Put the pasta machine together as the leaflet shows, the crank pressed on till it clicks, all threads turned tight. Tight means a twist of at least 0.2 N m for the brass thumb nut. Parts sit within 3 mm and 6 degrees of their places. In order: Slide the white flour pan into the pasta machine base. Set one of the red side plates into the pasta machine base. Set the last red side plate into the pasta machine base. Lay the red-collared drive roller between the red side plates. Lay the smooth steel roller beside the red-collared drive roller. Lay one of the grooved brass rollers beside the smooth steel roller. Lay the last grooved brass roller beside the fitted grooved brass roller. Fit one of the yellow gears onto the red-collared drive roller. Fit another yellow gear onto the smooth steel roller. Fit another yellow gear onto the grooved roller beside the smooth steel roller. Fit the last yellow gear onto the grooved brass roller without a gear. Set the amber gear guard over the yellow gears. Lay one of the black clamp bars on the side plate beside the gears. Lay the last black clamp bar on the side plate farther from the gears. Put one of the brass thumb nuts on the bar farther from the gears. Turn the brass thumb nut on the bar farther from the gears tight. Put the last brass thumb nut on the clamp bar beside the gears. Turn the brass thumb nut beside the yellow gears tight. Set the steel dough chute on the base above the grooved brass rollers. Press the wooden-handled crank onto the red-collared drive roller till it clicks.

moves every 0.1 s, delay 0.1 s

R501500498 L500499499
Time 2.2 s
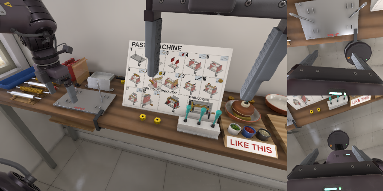C538 R520526291500600500589500455110e568486230 L427581353500600500589500455110e410500278 E527537

R501499498 L500498499
R500496499e499497502 L501495498e501497502
R500492499e499493502 L501492498e500493502
R501488498e499489502 L500488498e500489502
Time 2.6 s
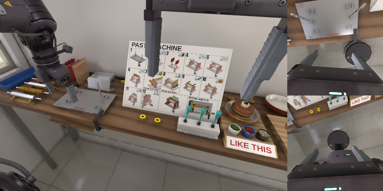C538 R520526291500600500589500455110e568486230 L427581353500600500589500455110e410499278 E527537

R501485498e499486502 L500485499e500486502
R500483498e499483502 L501482499e501483502
R500480498e500482503 L501479499e501481502
R501476498e502481503 L500476498e502479501
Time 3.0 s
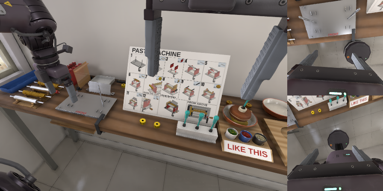C538 R519525290500600500589500455110e568486230 L427581353500600500589500455110e411499278 E527537

R501475498e502481503 L500475498e502478501
R501477498e500481502 L501476498e502479502
R500479499e499481502 L501479499e501480502
R500480499e499481502 L500481499e500481503
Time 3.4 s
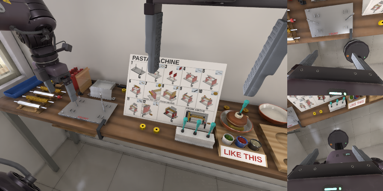C538 R520524291500600500589500455110e569486231 L427579353500600500589500455110e411499278 E527537

R500481498e499481502 L500480499e500481502
R501480498e500481502 L500479498e501480502
R501479498e500481502 L501478498e501480502
R501480498e499481502 L501480498e500481502
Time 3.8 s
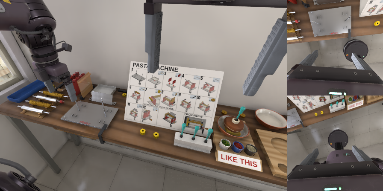C538 R520524291500600500589500455110e569486230 L427579353500600500589500455110e411499278 E527537

R501481498e499481502 L500481499e500481503
R500480498e499481503 L500479499e501480502
R500480498e499481503 L500479498e501480502
R501480498e499480502 L501480498e500481502
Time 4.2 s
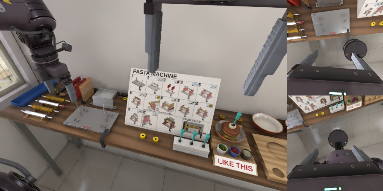C538 R520524290500600500589500455110e569486230 L426580353500600500589500455110e411499278 E527537

R501479498e499480502 L501479498e501480502
R500479498e499480502 L501478499e501480502
R501480498e499481503 L500479499e501480503
R501479498e500481503 L500479498e501480502
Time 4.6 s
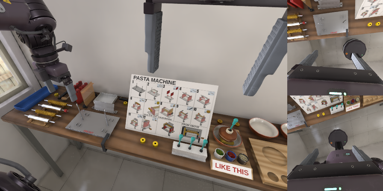C538 R520524290500600500589500455110e569486230 L426580353500600500589500455110e411499278 E527537

R501479498e500481503 L500479498e501480502
R501481498e499480502 L501480498e500481502
R501480498e499480502 L501479498e501480502
R500480498e499480502 L501479498e501480502
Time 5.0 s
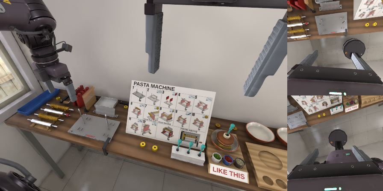C538 R520524290500600500589500455110e569487230 L427580353500600500589500455110e411500278 E527537

R500479498e499481503 L500478499e501480502
R500480498e499481503 L500480499e500481503
R501480498e499480502 L501480498e500480503
R501478498e500480502 L501478498e501479502
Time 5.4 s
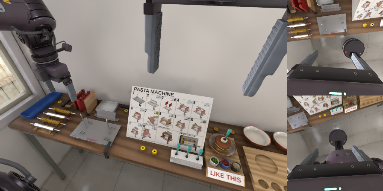C538 R520524290500600500589500455110e569486230 L427580353500600500589500455110e411499278 E527537

R501478498e500480502 L501477498e501479502
R501480498e499480502 L500479498e500480502
R501480498e498480502 L500480498e500480503
R500479498e499480503 L500478498e501480502
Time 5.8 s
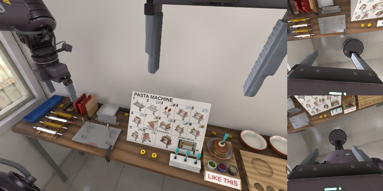C538 R520524290500600500589500455110e569486230 L426580353500600500589500455110e411499278 E527537

R500478498e500481503 L501478498e501479502
R501480498e499481503 L501479499e501480503
R501480498e499481502 L501479498e501480503
R501481498e499481502 L501480498e501481502
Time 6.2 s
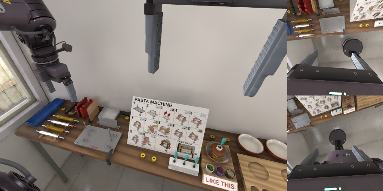C538 R520524291500600500589500455110e569486230 L427580353500600500589500455110e411499278 E527537

R500483497e498481502 L500482498e500482503
R500486497e496480502 L500486498e498483504
R500490498e497486502 L500490498e499488503
R501494498e499494503 L500493498e501494503
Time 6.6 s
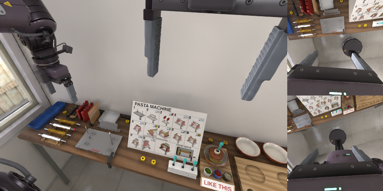C538 R519526290500600500589500455110e568486230 L426582353500600500589500455110e410500278 E527537

hold
hold
hold
L501498498
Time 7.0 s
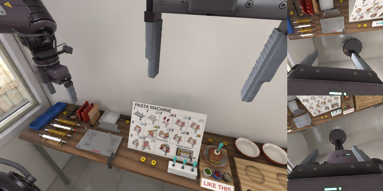C538 R520526290500600500589500455110e568486230 L426581353500600500589500455110e410500278 E527537

R500499498
hold
L500499498
L500500497500499499500
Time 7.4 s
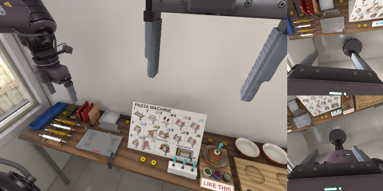C538 R520526290500600500589500455110e568486230 L426581353500600500589500455110e410500278 E527537

L499501496500499498500
L498501495500498497500
L497502494500497496500
L497504493500497496500
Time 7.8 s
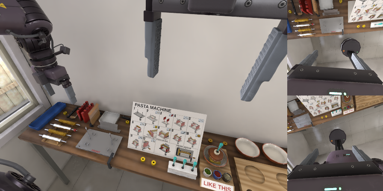C538 R520526290500600500589500455110e568486230 L425582351505600500591496458110e407502276 E527537

L498505492500497495500
L499506492500497493500
L500508491499496492500e483516496
L501510490499496492500e482519497
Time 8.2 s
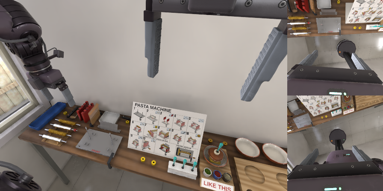C538 R520526290500600500589500455110e568486230 L425586349515599500592486463110e401507273 E527537

L503511490499497491500e482520497
L507512490498497490500e482523498
L511514490498498489500e483525499
L515514490498499489500e484527500
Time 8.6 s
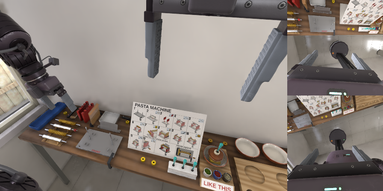C538 R520526290500600500589500455110e568486230 L428592345530595498590471467110e393517271 E527537

L520514491497499489500e485529503
L524514491497500488500e486531505
L528513491497502488500e488532508
L532511491497503489500e490533510
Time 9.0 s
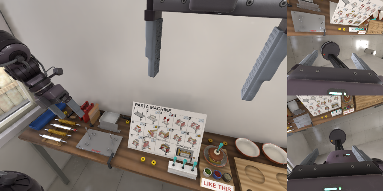C538 R520526291500600500589500455110e569486230 L436598342544589495584456469110e388527271 E527537

L535510490497504489500e493534513
L537508490497506490500e496531516
L538506490497507491500e499527518
L538505489497507492500e501527519
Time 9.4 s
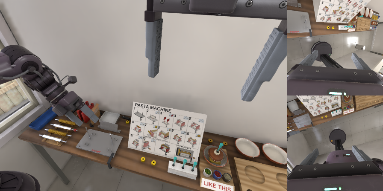C538 R520526290500600500589500455110e569486230 L454603338559580485572440465110e384544278 E527537

L537503489498507494500e504524520
L535502489498507496500e506520522
L534501488498508497500e508517524
L533499487499509499500e510511524
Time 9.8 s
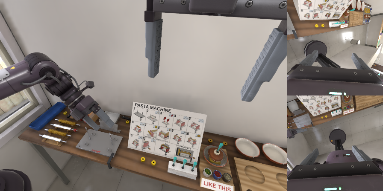C538 R520526290500600500589500455110e568486230 L470604334562575475563434459110e386553287 E527537

L530498487500509500500e511507524
L528498487501508501500
L525497488502508503500
L522496488503509504500e514501523
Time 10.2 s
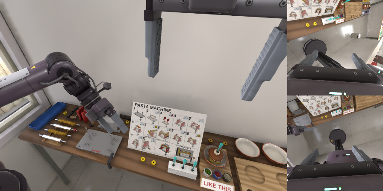C538 R520526290500600500589500455110e568486230 L482603329556576468559436450110e391556297 E527537

L519496489504509505500e515495521
Re498500503 L515497490504508506500e514485518
L511497491505507507500e514482515
L508495493506507509500e515479516
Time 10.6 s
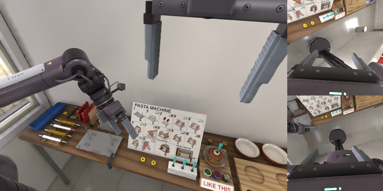C538 R519526290500600500589500455110e568486230 L488603326545583467557444440110e397551304 E527537

L505495495507505509500e515477512
L502496497507504509500e512478509
L499496498507504509500e511478507
L496496500507503509500e511478505
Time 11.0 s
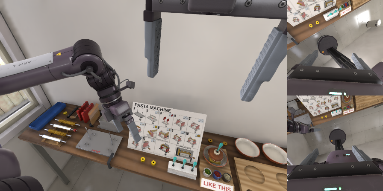C538 R519526290500600500589500455110e568486230 L489601325530591473559460430110e402542309 E527537

L494495502507501509500e510479503
L492495503507500509500e509477500
L491495504507500508500e508478498
L490494504507500508500e507480497
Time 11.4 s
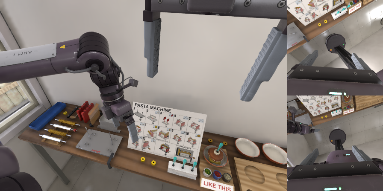C538 R519526290500600500589500455110e568486230 L486599327518597483563475426110e405532308 E527537

L490493504507499508500e507481497
L490493505506499507500e505483496
L490494504506499506500e504484495
L490494504505498505500e504486494
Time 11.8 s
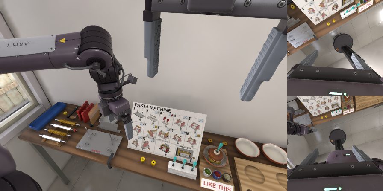C538 R519526290500600500589500455110e568486230 L481597330507599493566490426110e407525306 E527537

L491494503504498504500e503489495
L493495503504499504500e503490496
L494495502503499503500e504490496
L495496501502499503500e503493498
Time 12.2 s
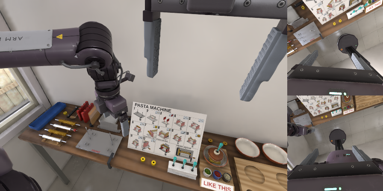C538 R519526290500600500589500455110e568486230 L477595332502600498568497427110e408520304 E527537

L497497500502499502500e502495499
hold
hold
L500499498
hold
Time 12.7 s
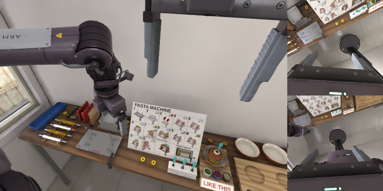C538 R519526290500600500589500455110e568486230 L476594332500600500569500427110e408519303 E527537

hold
L501498497
L501498496
hold
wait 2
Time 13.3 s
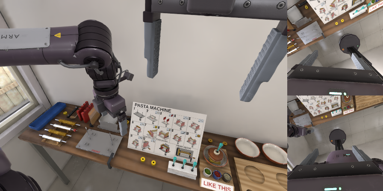C538 R519526290500600500589500455110e568486230 L476594332500600500569500427110e408519303 E527537

hold
R501500497500503501500
R501500496498507502500
R500500495497512503500 L501499498
R500500494495518504500
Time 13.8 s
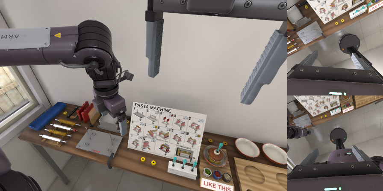C538 R519526290497600497584501446110e569486229 L476594332500600500569500427110e408519303 E527537

R500500494494523505500
R500500494492528506500
R499500495491532507500
R499500497489537507500
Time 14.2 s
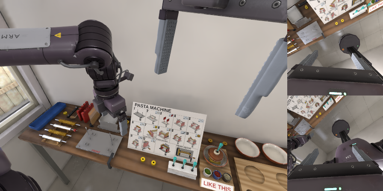C538 R519526288485598489555498416110e574486227 L476594332500600500569500427110e408519303 E527537

R499500499487542507500
R500501502485546507500
R501501505483549507500
R504502509481552507500
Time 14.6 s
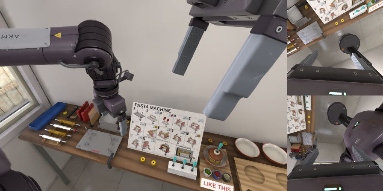C538 R518527290465592483489478403110e581488225 L476594332500600500569500427110e408519303 E527537

R507504513479555507500
R511507516477557507500
R516511519475558506500
R522515521473559506500
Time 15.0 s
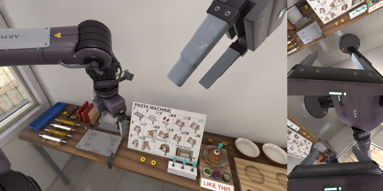C538 R523530298444583492427447458110e590491220 L476594332500600500569500427110e408519303 E527537

R528519521472560506500
R534524519471560505500e522513489
R539529515470560505500
R544534510470559504500
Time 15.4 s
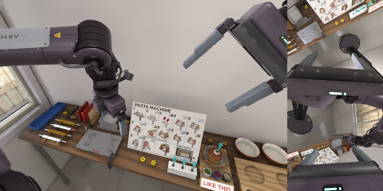C538 R537541307439578511438443554110e600497215 L476594332500600500569500427110e408519303 E527537

R548538505470558503500
R549541498471557503500e518515490
R550543490473555502500e518517490
R550543483474553500500e515515490
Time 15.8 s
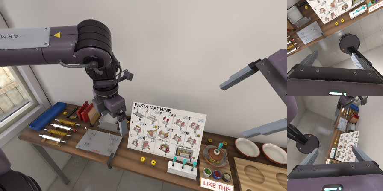C538 R559559308451584525513479597110e609503209 L476594332500600500569500427110e408519303 E527537

R549542477476550498500e513513492
R546540472478547497500e511513492
R542537467479544496500e510513493
R538533464481540495500e509512494
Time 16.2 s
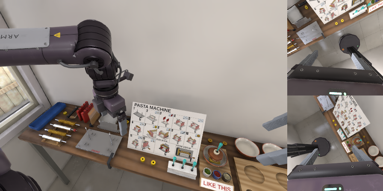C538 R579577296472593522576507565110e614510204 L476594332500600500569500427110e407519303 E527537

R534528463484536494500e508510494
R530524464486532494500e506509495
R526520466487528494500e505508497
R522515468489524494500e504508498
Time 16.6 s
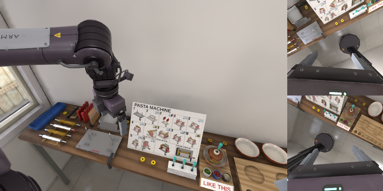C538 R593589281489599511598509518110e618516200 L476594332500600500569500427110e407519303 E527537

R518511472491520494500e504506498
R514508477493516494500e503504500
R509506483495511495500
R505504488497507497500
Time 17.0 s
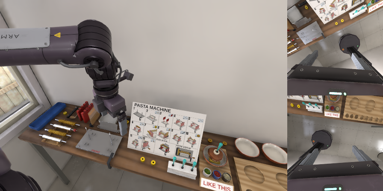C538 R600593271499600501600501492110e619519198 L476594332500600500569500427110e407519303 E527537

R502501493
hold
R500499499500500500500
hold
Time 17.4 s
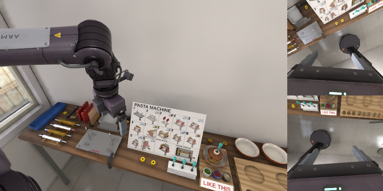C538 R601594270500600500599500489110e620519198 L476594332500600500569500427110e408519303 E527537

R499500499
B501502501
B506508504
B513517510
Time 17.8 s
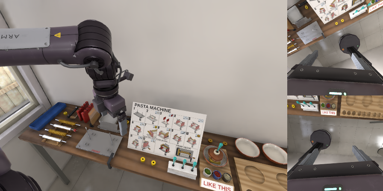C538 R601594270500600500599500489110e619519198 L476594332500600500569500427110e407519304 E527537

B520527516
B526537521
B531544524
B534548526
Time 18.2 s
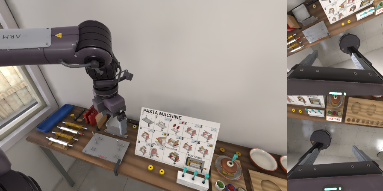C537 R600594271500600500599500489110e618518200 L475594333500600500569500427110e406520305 E527537

B535550528
B535551529
B533548527
B530543524
